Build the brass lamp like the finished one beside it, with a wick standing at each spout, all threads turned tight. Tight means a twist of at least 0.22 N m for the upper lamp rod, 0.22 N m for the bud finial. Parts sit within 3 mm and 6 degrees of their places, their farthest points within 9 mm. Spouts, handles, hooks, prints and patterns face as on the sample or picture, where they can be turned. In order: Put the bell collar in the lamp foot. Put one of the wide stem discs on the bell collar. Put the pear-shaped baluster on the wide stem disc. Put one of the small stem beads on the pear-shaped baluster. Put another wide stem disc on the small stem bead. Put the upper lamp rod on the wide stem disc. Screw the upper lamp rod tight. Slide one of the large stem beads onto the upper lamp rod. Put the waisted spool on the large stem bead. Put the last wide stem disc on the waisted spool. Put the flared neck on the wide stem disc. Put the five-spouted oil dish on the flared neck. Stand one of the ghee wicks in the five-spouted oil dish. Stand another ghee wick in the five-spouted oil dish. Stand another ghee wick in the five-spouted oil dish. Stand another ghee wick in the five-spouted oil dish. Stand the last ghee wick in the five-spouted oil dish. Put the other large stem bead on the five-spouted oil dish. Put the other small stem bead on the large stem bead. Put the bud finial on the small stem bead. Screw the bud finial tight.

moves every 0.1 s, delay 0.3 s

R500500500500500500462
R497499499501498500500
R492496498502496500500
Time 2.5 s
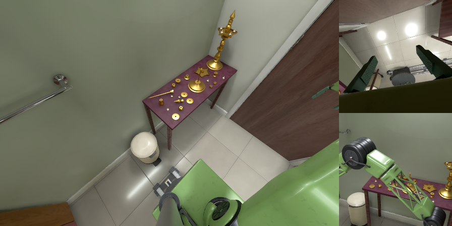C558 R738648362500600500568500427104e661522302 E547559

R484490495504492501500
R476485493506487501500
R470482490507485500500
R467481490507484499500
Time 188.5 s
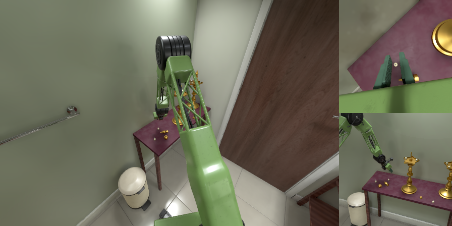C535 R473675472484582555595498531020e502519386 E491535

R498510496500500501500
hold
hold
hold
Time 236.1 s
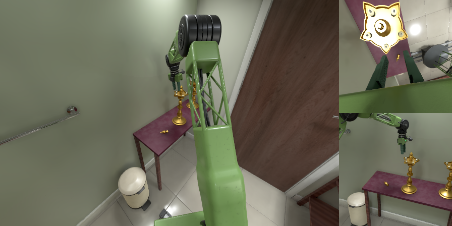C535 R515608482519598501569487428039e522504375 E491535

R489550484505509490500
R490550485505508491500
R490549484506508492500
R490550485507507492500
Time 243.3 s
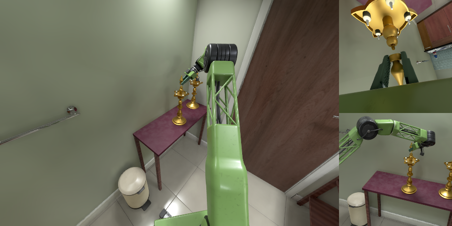C535 R521598496428565477530500405027e556527399 E491535

hold
R500501500
R500504500
R500505500
R500504500
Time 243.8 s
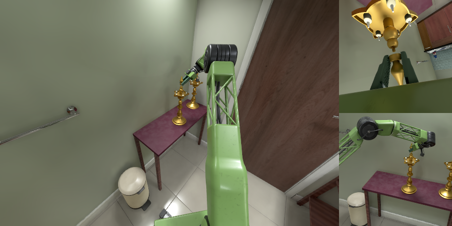C535 R521599496428565478530500405027e556527399 E491535

R500504500
R500505500
R501504500
R500504500
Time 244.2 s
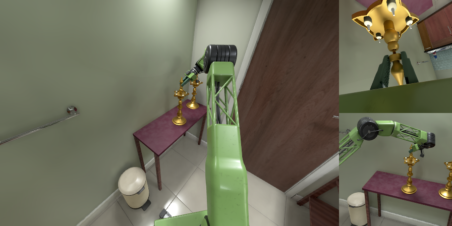C535 R521601496428565478530500405027e556528400 E491535

hold
hold
R500500500
hold
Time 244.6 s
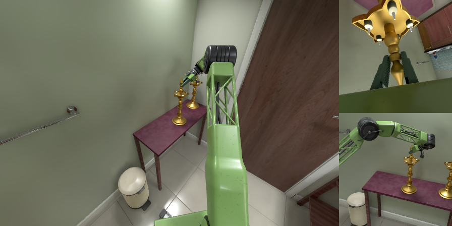C535 R521602496428565477530500405027e556528400 E491535

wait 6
R500501500500500500519
R500502500
R500502500501499498500
R500500500503499495500
R501498500505497492500
R502498500507495489500
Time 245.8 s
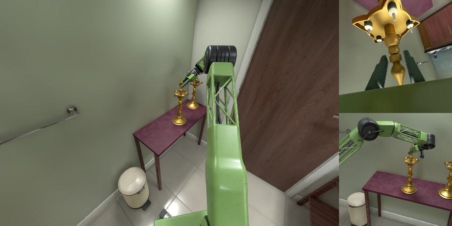C535 R521603496428566477530500405046e556529400 E491535

R502499500507495487500
R501498500508494486500
R502498501508493486500
R502498501508494486500
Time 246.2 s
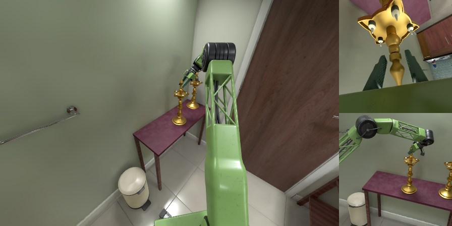C535 R522602496439576479535503407046e553526398 E491535

R503498501508493485500
R502497500508492485500
R502497501508492486500
R502496501508492486500
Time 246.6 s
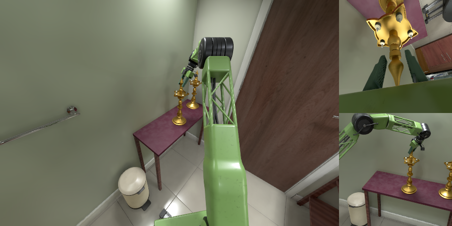C535 R523602496458589485545506411046e547521394 E491535

R503497502507492486500
R502496501507492487500
R502495501506492488500
R502496501505493490500
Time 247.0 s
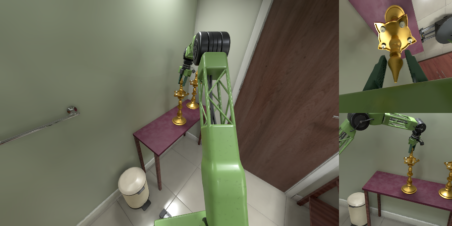C535 R524600497480598492557505418046e540516389 E491535

R501499501503495493500
R501498500502497495500
hold
hold
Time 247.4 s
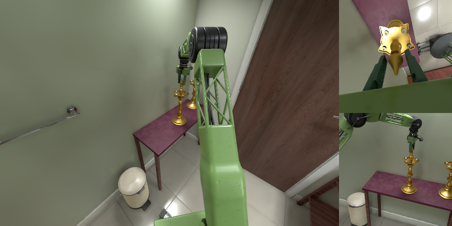C535 R525599497496600499566501425046e535512386 E491535

hold
R500500500500500500483
hold
hold
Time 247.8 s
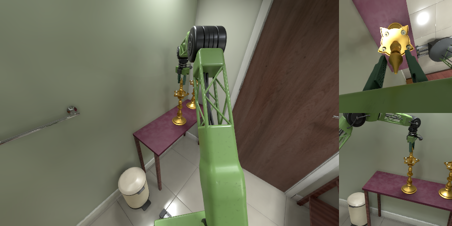C535 R525598497500600500568500427046e533511385 E491535

hold
R500500500500509500500
R500500500500524500500
R500500500500535500500
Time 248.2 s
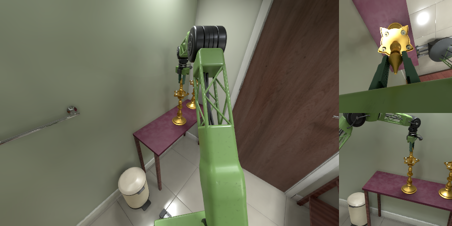C535 R525598497500600500568500427031e534511385 E491535

R500500500500538500500
R500500500500538500500
R500500500500538500500
R499500500500538500500
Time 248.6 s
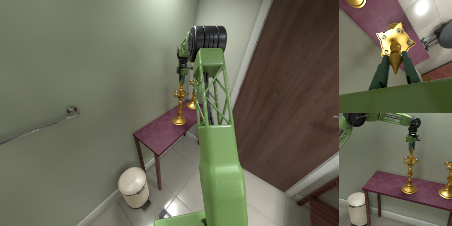C535 R525598497500600500535500406031e534511385 E491535

R499500500500538500500
R500500500500539500500
R500500500500539500500
R500500500500538500500
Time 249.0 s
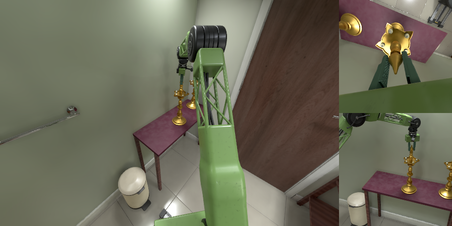C535 R525598497500600500478500403031e533511385 E491535

R500500500500538500500
R500500501500538500500
R500500501500538500500
R500500501500530500500
